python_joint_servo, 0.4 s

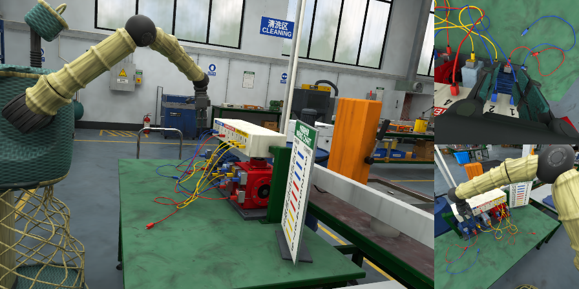R joints 134 7 44 84 -42 -64 53, 810 58 327, 10 0 -99, 8 100 0, 36. Torso joints 579. Base. Camera 390 -1522 533, 31 93 -18, 95 -29 10
arm.servo_j([2.343, 0.116, 0.768, 1.458, -0.727, -1.119, 0.925])
arm.gripper.move(0.036)
torso.move(0.579)
base.move(0.000, 0.000, 0.000)

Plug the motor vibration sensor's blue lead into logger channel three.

arm.servo_j([2.351, 0.010, 0.699, 1.641, -0.718, -0.910, 1.270])
